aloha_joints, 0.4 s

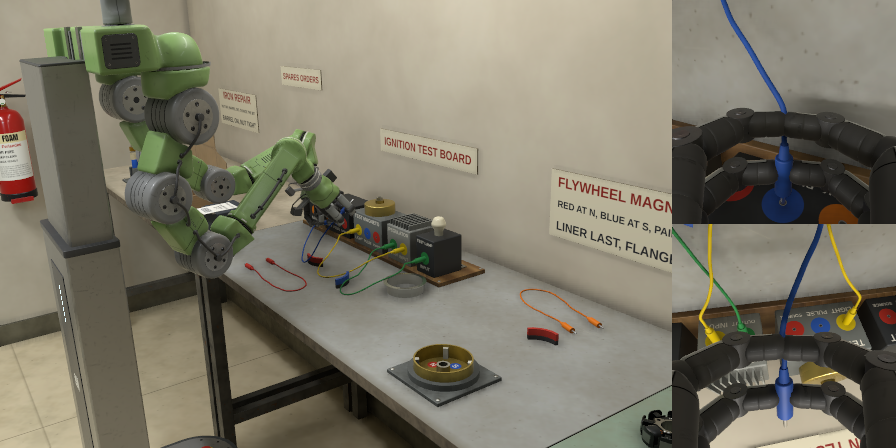R joints -14 -27 46 109 146 106 70, 508 -89 149, 64 16 -76, -6 99 16, 0, tips 20 -5 128, 18 4 129, -18 10 128, -18 -11 128. L joints 6 23 18 67 149 140 38, 584 153 44, 0 -37 -93, 0 93 -37, 0, tips 18 5 129, 18 -4 130, -18 -10 128, -18 11 128. Torso joints 667. Base. Camera -373 -1564 673, 48 82 -30, 85 -52 -5
[0.097, 0.403, 0.317, 1.172, 2.602, 2.446, 0.665, 0.00, 0.018, 0.005, 0.129, 0.018, -0.004, 0.130, -0.018, -0.010, 0.128, -0.018, 0.011, 0.128, -0.251, -0.466, 0.806, 1.909, 2.547, 1.858, 1.230, 0.00, 0.020, -0.005, 0.128, 0.018, 0.004, 0.129, -0.018, 0.010, 0.128, -0.018, -0.011, 0.128, 0.667, 0.000, 0.000, 0.000]

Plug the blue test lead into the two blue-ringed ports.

[0.096, 0.457, 0.286, 1.126, 2.631, 2.403, 0.688, 0.00, 0.018, -0.018, 0.108, 0.018, 0.030, 0.093, -0.018, 0.024, 0.096, -0.018, -0.024, 0.097, -0.249, -0.461, 0.806, 1.902, 2.549, 1.858, 1.229, 0.00, 0.018, 0.018, 0.108, 0.018, -0.029, 0.094, -0.018, -0.024, 0.097, -0.018, 0.023, 0.097, 0.667, 0.000, 0.000, 0.000]
